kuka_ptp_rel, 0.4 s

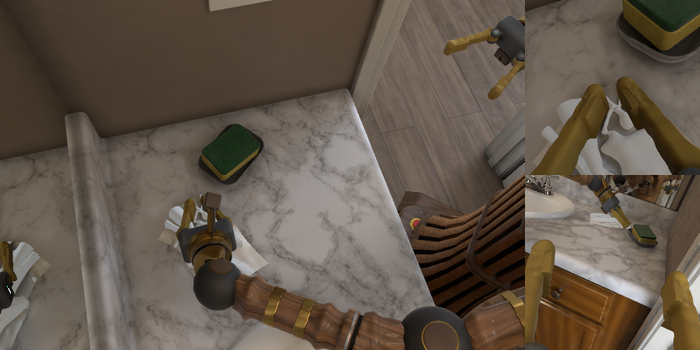R joints 113 44 43 146 133 -43 -49, 351 -9 141, 45 89 -8, 89 -45 -1, 100. L joints 76 53 96 46 142 53 -75, 661 428 18, 60 -57 -57, -69 -72 0, 11. Torso joints 344. Camera 422 655 841, 19 -38 -91, -86 -50 3

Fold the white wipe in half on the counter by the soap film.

L: GRIP(10.7)
